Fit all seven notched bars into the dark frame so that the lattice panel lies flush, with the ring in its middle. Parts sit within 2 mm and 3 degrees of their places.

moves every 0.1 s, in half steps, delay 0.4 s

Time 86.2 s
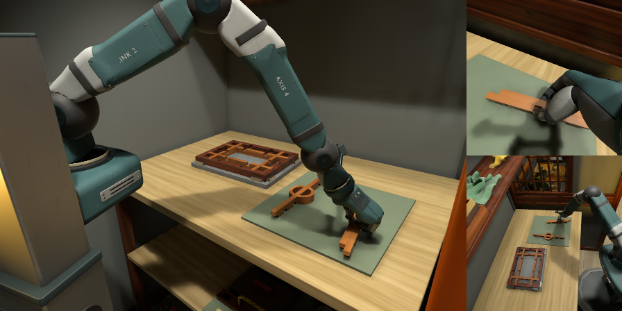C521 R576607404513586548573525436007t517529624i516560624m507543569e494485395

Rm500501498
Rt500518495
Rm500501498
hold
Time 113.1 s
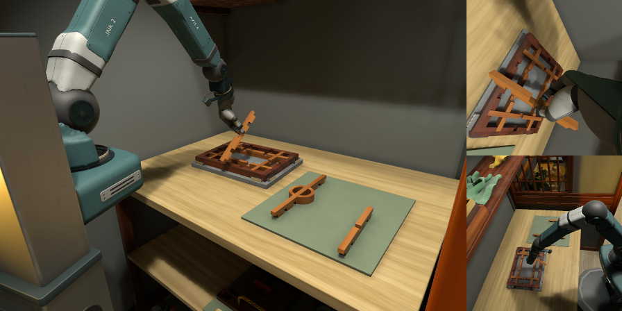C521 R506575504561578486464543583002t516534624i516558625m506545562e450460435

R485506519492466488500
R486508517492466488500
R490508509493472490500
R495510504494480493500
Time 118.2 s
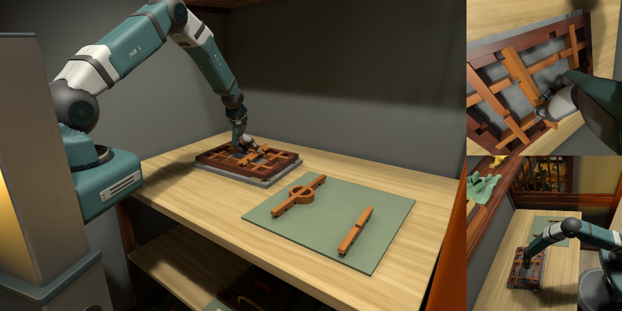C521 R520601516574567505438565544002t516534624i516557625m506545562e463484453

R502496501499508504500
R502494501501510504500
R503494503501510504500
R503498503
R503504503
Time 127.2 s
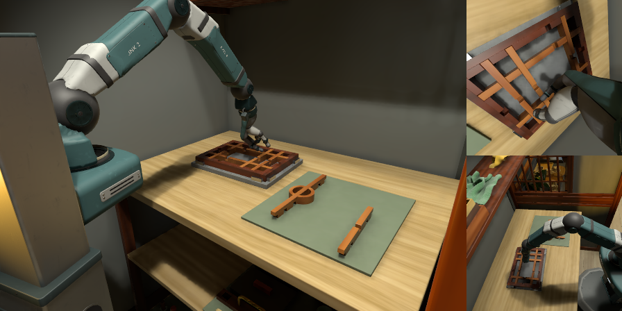C521 R528593510571570493445561556011t515529624i515567626m507544574e465481449

R521494465511536507500
R520496463511536507500
R521498460511536507500
R521496460510536505500
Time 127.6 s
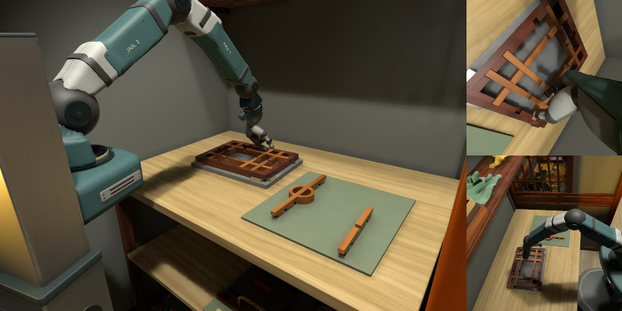C521 R532591502562576478462553576011t515529624i515565626m507544574e467478444

R523496458510536505500
R522498456510536505500
R524498455510536505500
R524498455510536505500
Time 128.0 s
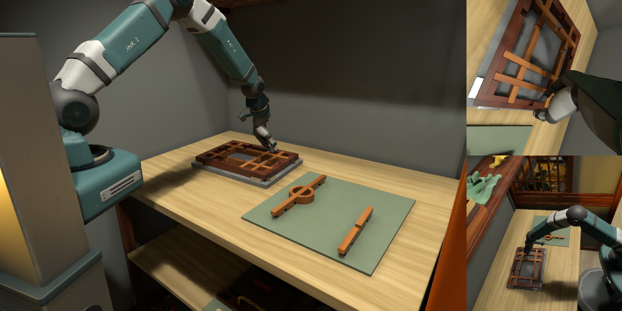C521 R535591495552580470479546586011t515529624i515565626m507544574e468477441

R524498455512536505500
R526498453512536505500
R526500453512536505500
R523500451512536505500
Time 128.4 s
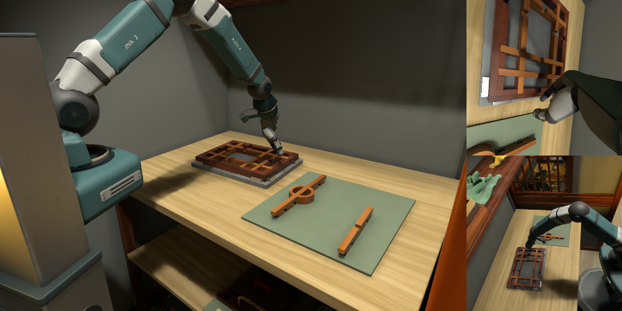C521 R540590486540585464501538592011t515529624i515565626m507544574e471475437

R525500451512536505500
R525500451512536505500
R525500451512536505500
R524500449511536503500
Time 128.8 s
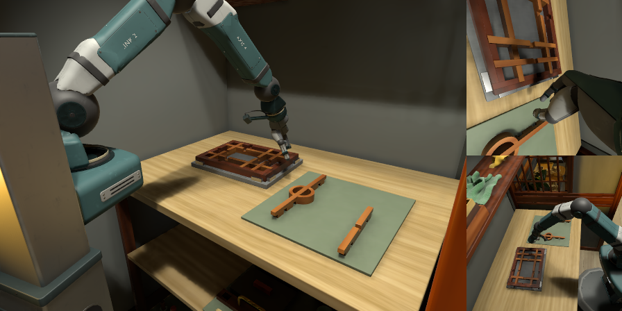C521 R544590476526589463526531592011t515529624i515565626m507544574e473474432

R524500449511536503500
R524500449513536502500
R526502448513536502500
R523502451511532503500
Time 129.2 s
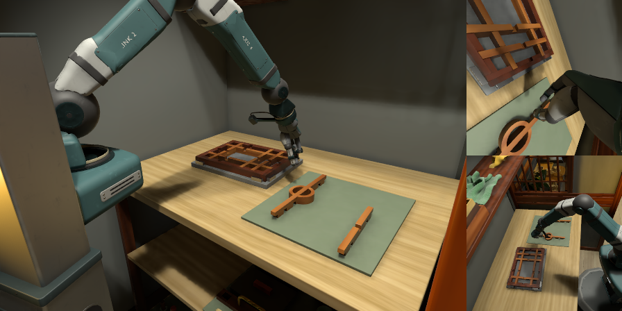C521 R549590466513593466549524584011t515529624i515565626m507544574e475473427

R514502469507520502500
hold
hold
R501498498500500500500
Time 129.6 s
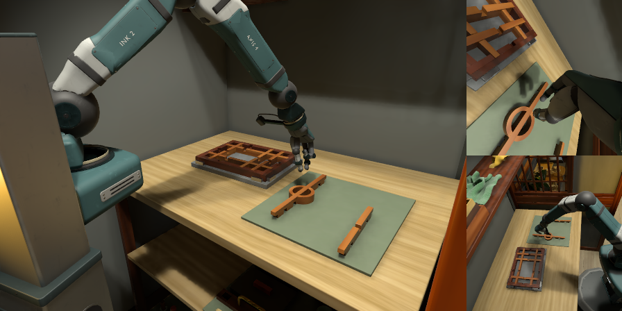C521 R553591456503596473569518570011t515529624i515565626m507544574e478472422

R503500495500502500500
R510500478506514500500
R520502461511528501500
R523502451513536502500
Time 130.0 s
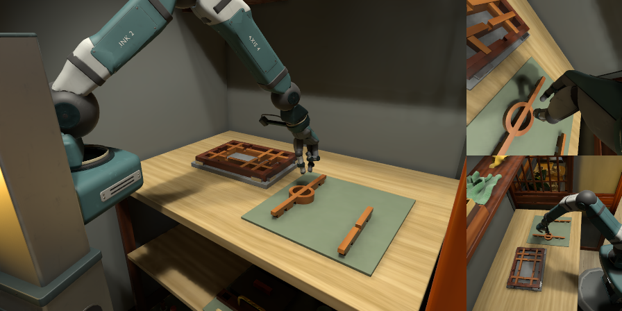C521 R554591453501597474573517566011t515529624i515565626m507544574e478472420

R522502449513536502500
R522502449513536502500
R522504448515536502500
R522504448515536500500
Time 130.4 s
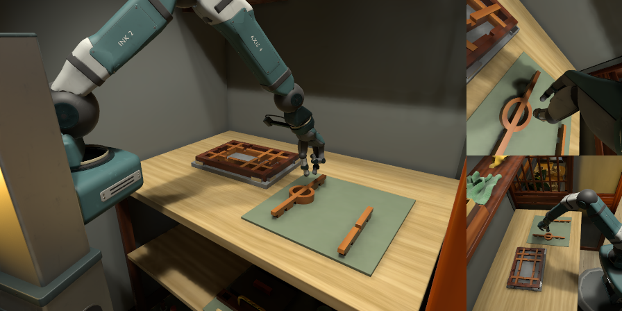C521 R558591446496598481583514554011t515529624i515565626m507544574e480472416

R522504448515534500500
R520502448515534500500
R520504448515536502500
R521504450515536502500
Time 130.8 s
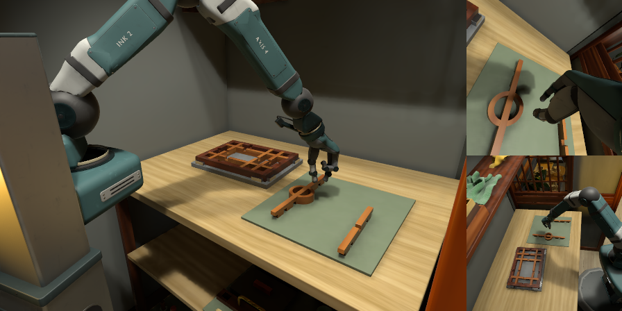C521 R562592438491599492594511534011t515529624i515565626m507544574e481473413

R521504450515534500500
R519504451514534498500
R517504451516534497500
R517504453516534499500
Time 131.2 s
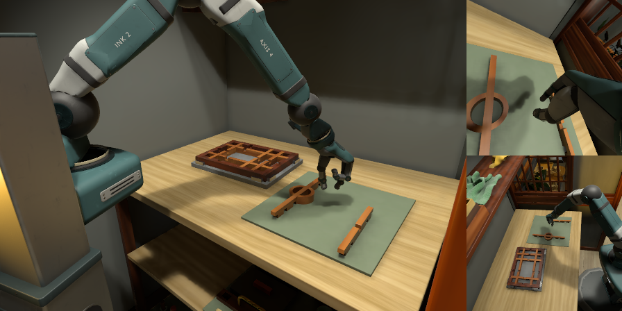C521 R566593428490599506599509509011t515529624i515565626m507544574e483473407

R518506455516534499500
R516506457516534499500
R515506458518534497500
R513506461518534497500
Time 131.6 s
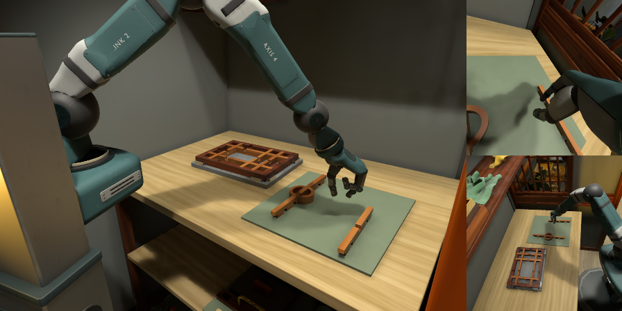C521 R570593418494598520598509485011t515529624i515565626m507544574e485474403

R512506463518534499500
R509506468518532499500
R507506473518532497500
R503506482516524497500
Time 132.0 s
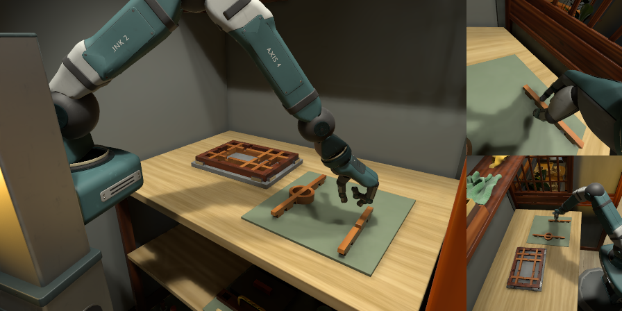C521 R574595410502594533592511462011t515529624i515565626m507544574e487476399

R502504491510516499500
R501502496506510498500
hold
hold
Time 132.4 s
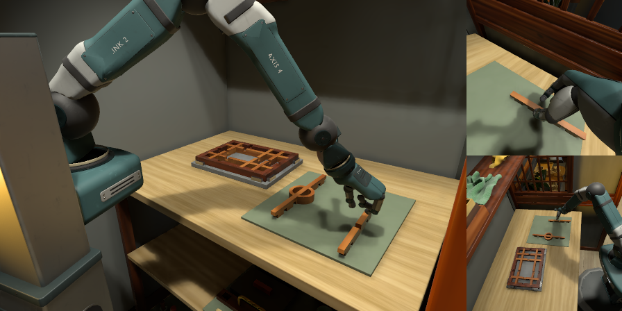C521 R576596405513589545579517442011t515529624i515565626m507544574e488477395

R499500498500500500500
hold
hold
hold
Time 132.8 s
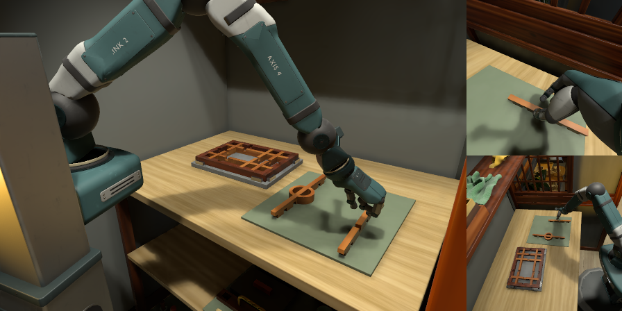C521 R576596404516587546577519439011t515529624i515565626m507544574e488478395

R500522500
R500544500
R500548500i500501500
R500538500
R500526500
R500518500
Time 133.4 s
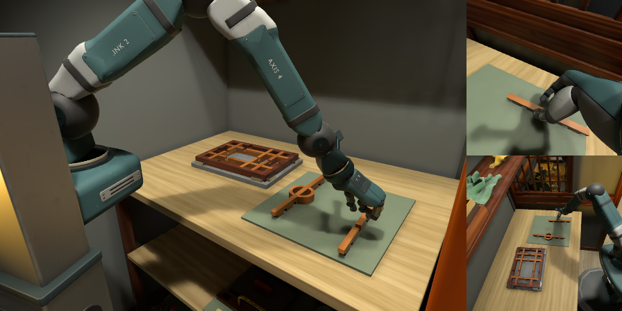C521 R576599404516587546577519439011t515529624i515565626m507544574e489479395

hold
hold
R499500498
Rt501503499i500496499
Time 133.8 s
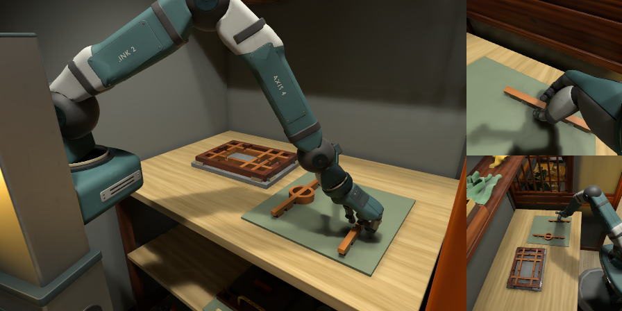C521 R576607404516587546577519439011t515529624i515566626m507544574e493485395

Rt501507498i501492498m500499497
Rt501511497i501489497m500500497
Rt501513496i502488496m500500497
Rt501513496i502488496m500500497
R500492500i502488496m500500497
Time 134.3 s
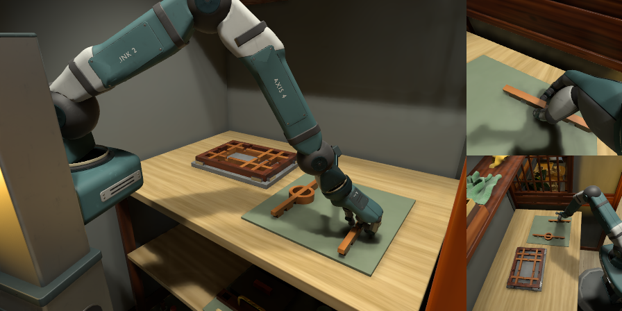C521 R576607404516587546577519439010t515529624i515565625m507544574e494485395

R500482500m500500497
R498470501i502487496m500500497
R498460501t501512496m500500497
R501452502t501513496i502487495m500500497
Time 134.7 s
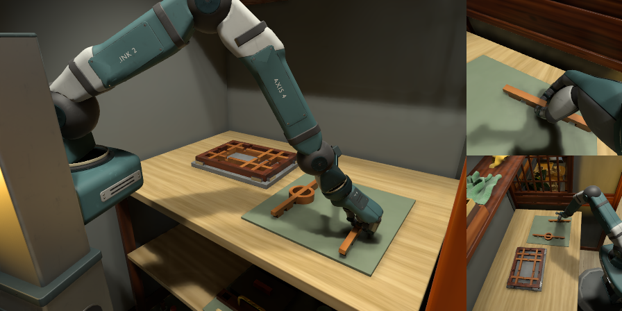C521 R576607404516587546577519439001t516535623i516559624m507544571e494485395

R500456500
R500474500i502486495m500500497
R500490500
hold
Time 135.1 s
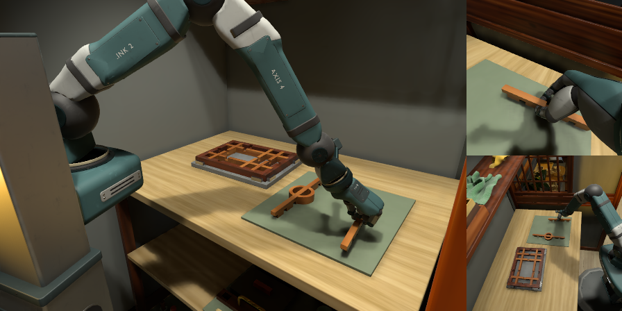C521 R576602404516587546577518439001t515535623i516559625m507544567e491481395

hold
R488492522503500503500
R476484547506500507500
R463482572509500508500
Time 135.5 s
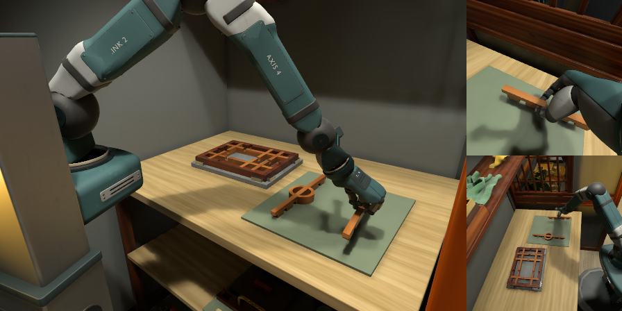C521 R576596404516587546577519439001t515535623i516559625m507544563e488477395

R452486585511498509500
R451488594511498509500
R450490598511498509500
R450492598511498509500
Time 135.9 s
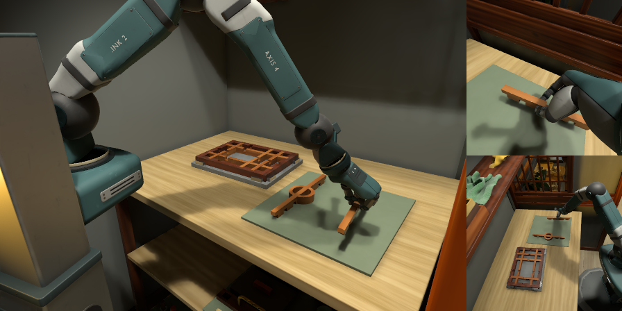C521 R574594409514586548576522439001t515535623i516559625m507544563e486475397

R450492597509498510500
R450492598509498510500
R448494599509498510500
R449496601509498510500
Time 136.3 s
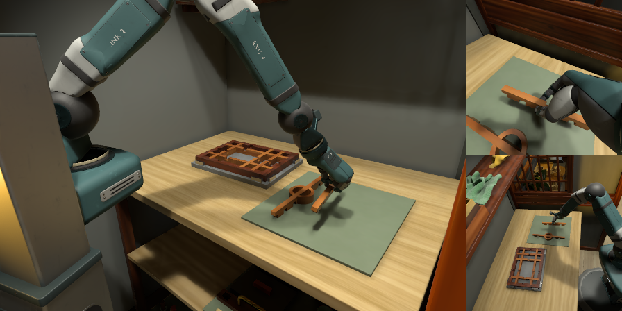C521 R563591428508583555575531442001t515535623i516559625m507544563e481471405

R448496599509498510500
R446498600507498510500
R446498600507498510500
R448498599505498511500
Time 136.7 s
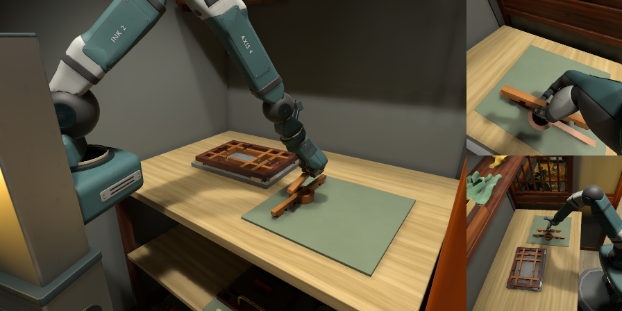C521 R551589450501579561573541445001t515535623i516559625m507544563e475468415

R448498599505500511500t503513496m500501500
R448498599505500511500
R446500600503500511500
R446500600503500511500
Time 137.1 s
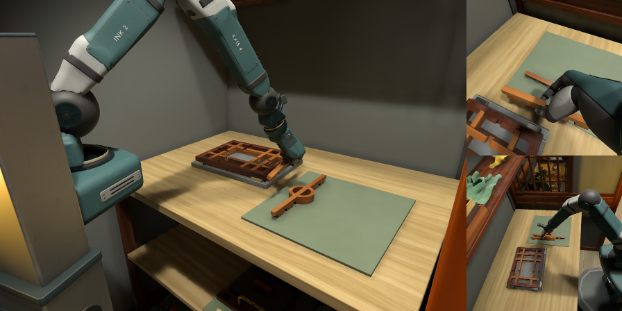C521 R541589468496576565571548448001t515535623i516559625m507544563e472467422

R446500600503500510500
R446502598501500510500
R448504597501500510500
R448508597499500511500
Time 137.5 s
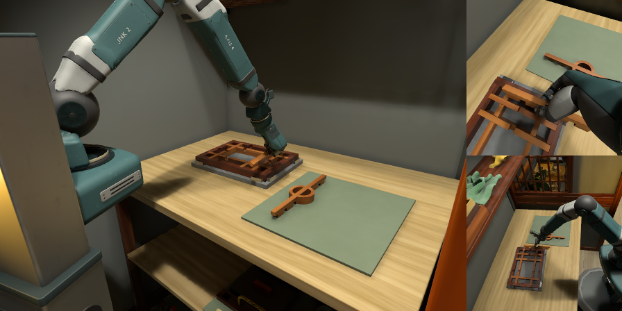C521 R530589489489573568566556450002t516535623i516559625m507545563e468469431

R449512595499500511500
R458516577498500509500
R470522555498500507500
R483528528
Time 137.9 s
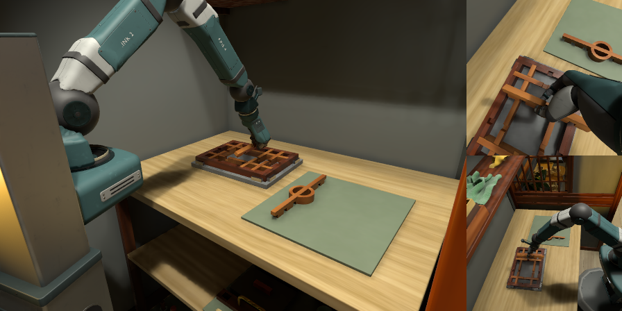C521 R518589512483571569561562451002t516535623i516559625m507545563e464474443

R493532511
R499524502
R500516500
R499510498
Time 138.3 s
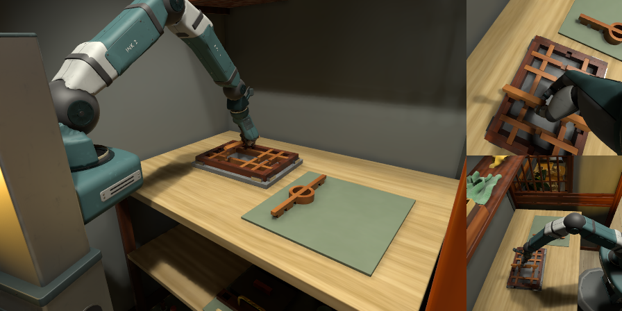C521 R510594527479571567557565450002t516535623i516559625m507545563e462481451

R499506498
hold
R502502499
hold
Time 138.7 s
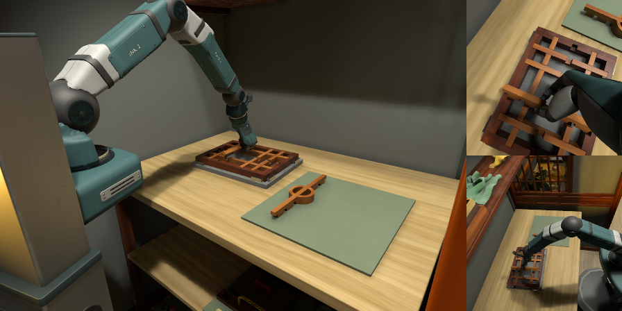C521 R510598527479571567557565450001t516535623i516559625m507545563e463483452

hold
hold
R499498496498496501500
R496496493496494501500t501513496
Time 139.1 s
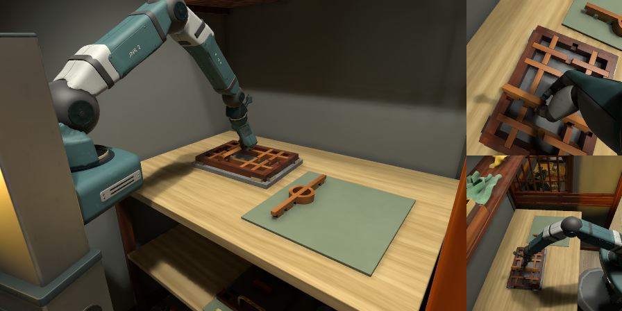C521 R510599527479571567557565450002t516535623i516559625m507545563e463483452

R496498495
R499500496
R497502497
R496502495
R496502495
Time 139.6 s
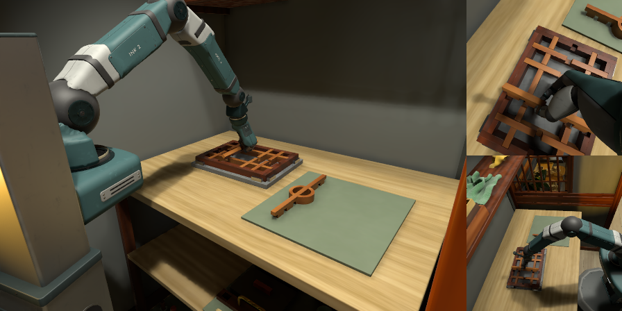C521 R509599526477572566558564450002t516535623i516559625m507545563e463483452

R497502497
R497502497
hold
R499504496
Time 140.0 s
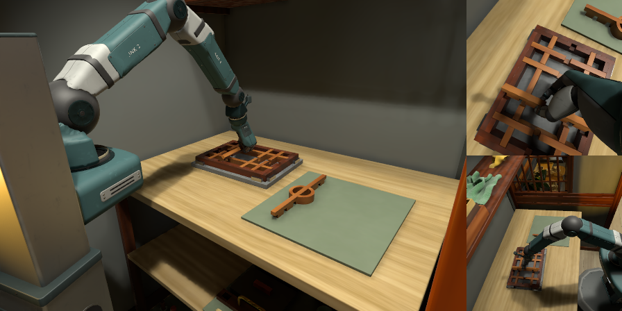C521 R508599525477572566558564450002t516535623i516559625m507545563e463483452

R499508498
R499510498
R500510500
hold
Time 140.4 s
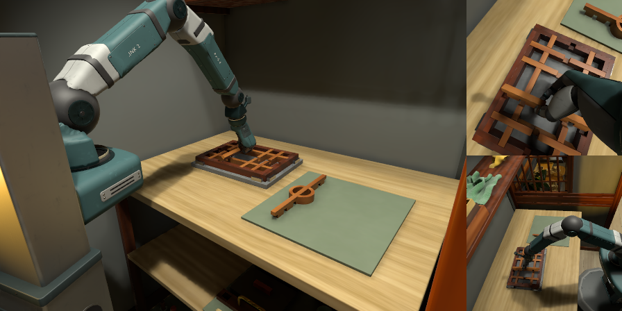C521 R508599525477572566558564450002t516535623i516559625m507545563e463482452

hold
hold
hold
hold
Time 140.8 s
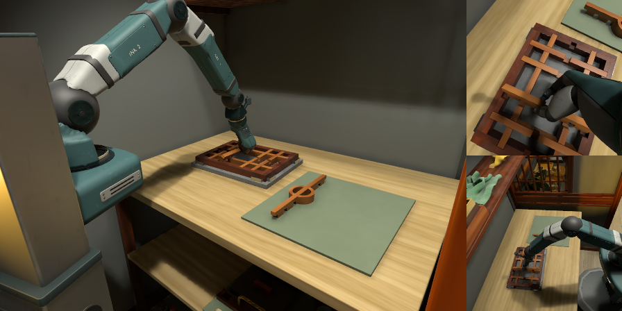C521 R508601525477572566558564450002t516534624i517558625m507545563e463483452

Rt501509497i501491497
Rt500502499i500498499
Rt500498500i500501500
Rt500496500i500503500
Rt500496500i500504500
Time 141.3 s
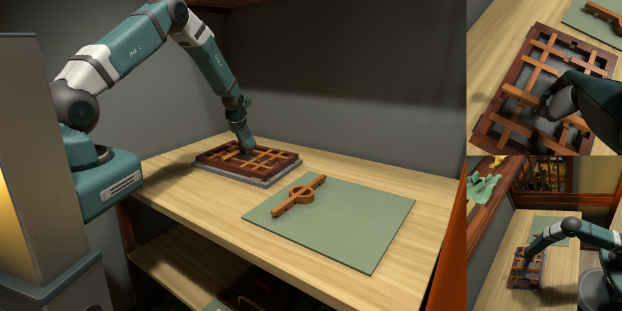C521 R508601525477572566558564450002t516534624i516558625m507545563e463484452

Ri500503500
hold
hold
R497500497
R487500485
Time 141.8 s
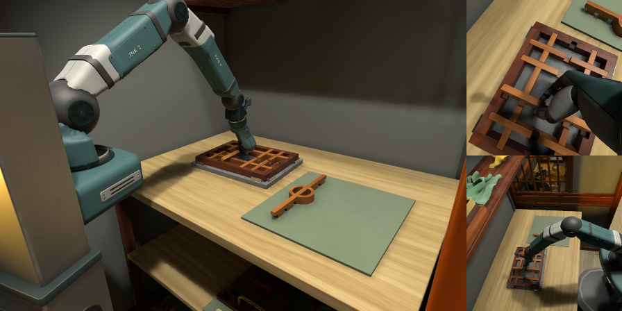C521 R508601525477572566558564450008t516531624i516562625m507545563e463484452

R482498480
R484498490
R490500501
R492502507
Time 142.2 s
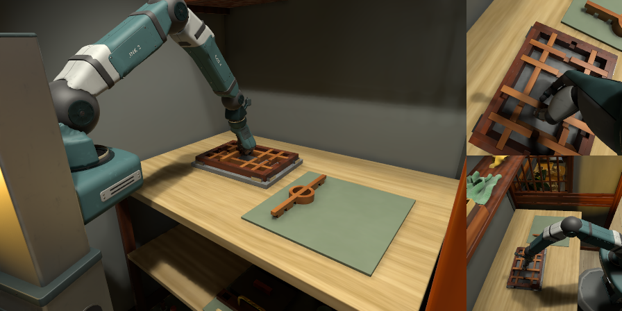C521 R508601524477572566558564450010t516529624i516563625m507545563e463483452

R492502507
R492502507
R493502506500498500500
R495502504m500500501
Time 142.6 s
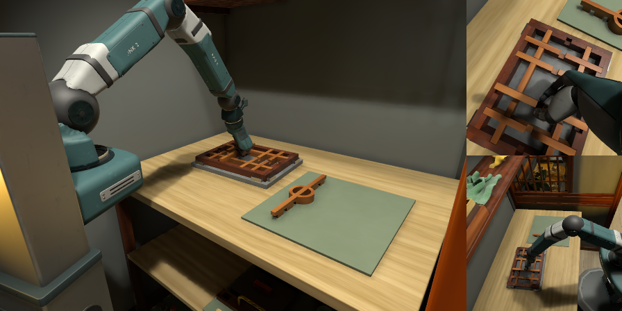C521 R505601522477572566558564450010t516529624i516563625m507545563e462481451

R495502504500500500500t500499500i500501500m500499505
R495502504i499502500m500498507
R496502501t500499501m499499507
R499502498m499500502
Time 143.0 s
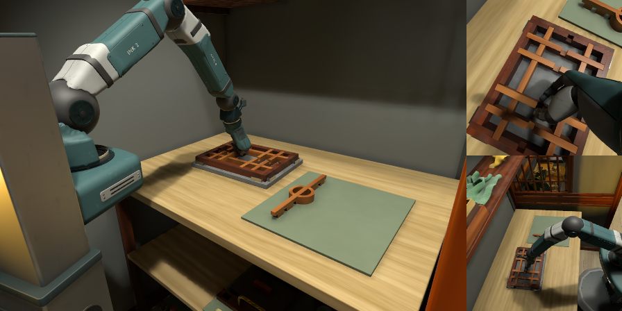C521 R503601524476572566558565451010t516529624i516563625m507545563e461482452

R501500498i500501500m500500502
R504498499i500501500m500500502
hold
Rm500500502
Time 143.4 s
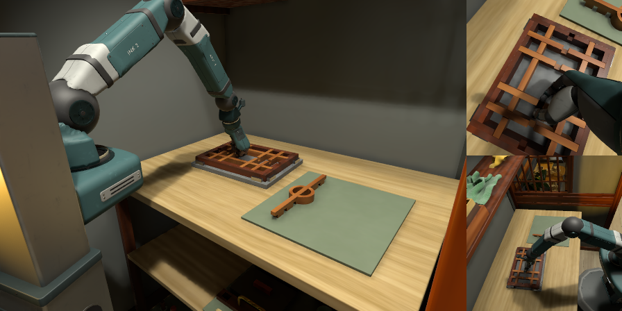C521 R502602524476571566558565451011t515528624i516565625m507543569e461482453

Rt500499500m500500502
hold
hold
R502496499t500502499
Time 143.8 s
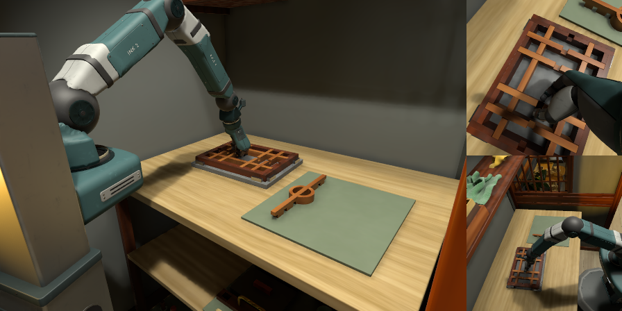C521 R503602524476571566558565451012t515528625i516567625m506543572e461482452

R504490499t500507498i500496499
R504482507t500501500i500498500m500501501
R505476517t500504499i500496499m500501500
R502482527t501509498i501491498m500500497
R498490528t500498501i500502501m500500501
R494498521500500500500t500501500i500499500m499500500
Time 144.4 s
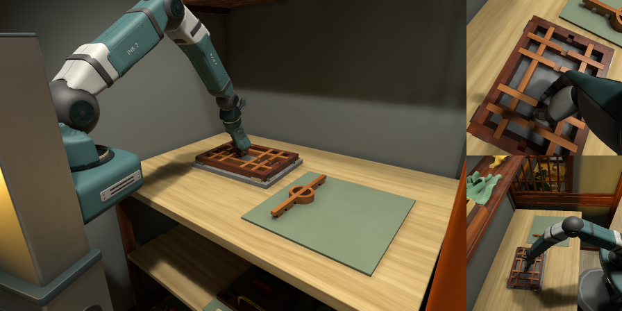C521 R503601524476572566558565451010t515530624i516566625m506543574e461481452

R493502511t499494502i499505502m500500502
R495506504500500500500i499502501
R496506501m500500501
R498504501t500498500
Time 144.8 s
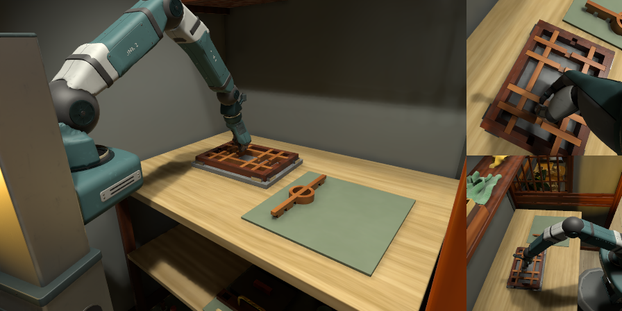C521 R504597529476571566558565451001t516535623i516560624m507543572e460482453

R498504501
hold
R501500502i499503500
hold
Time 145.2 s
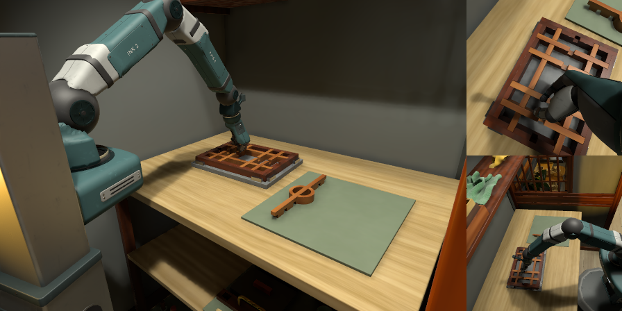C521 R503598530476571566558565451008t515530625i515563626m506543574e460482454

R500498500i499504500
hold
R500498500
hold
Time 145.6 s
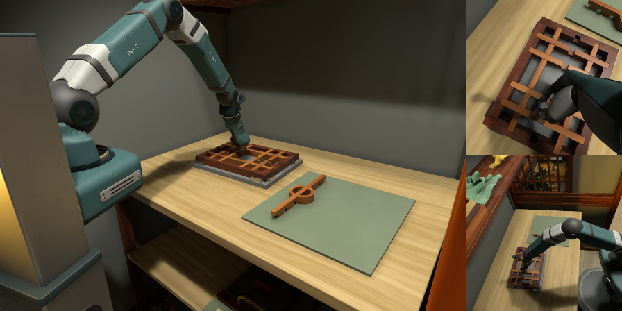C521 R503598530475571566558565451009t515529624i515563625m506543574e460482454

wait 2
R502480493501498498500t500499500i500503501
R506464484503492495500t500496500i500506501
R513464461505484488500i500503500
R522476441505476482500t500495500i500503500
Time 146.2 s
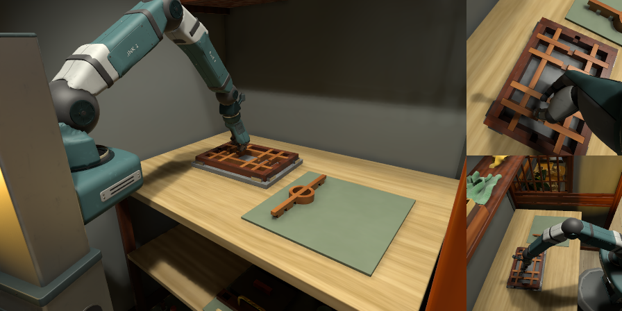C521 R502598530475571566558565451010t515529624i515565625m506544575e460482454

R526486425504474478500
R527490417503474476500t500495500i500504500
R530494412501474475500
R531496409498476473500t501496500i500504500
